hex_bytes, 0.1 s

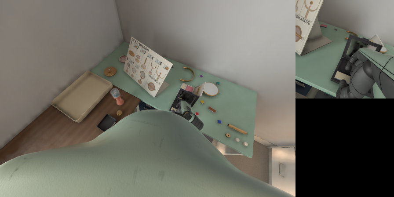R 207 697 281, -29 94 18, 53 0 85, 21, tips 22 28 129, 23 84 130, 8 52 90, -13 49 80. Base. Camera 719, 0 88 48, 100 0 0

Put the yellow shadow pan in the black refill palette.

78879D7687C080C85AD13800800800800800800800800800800800800800800800
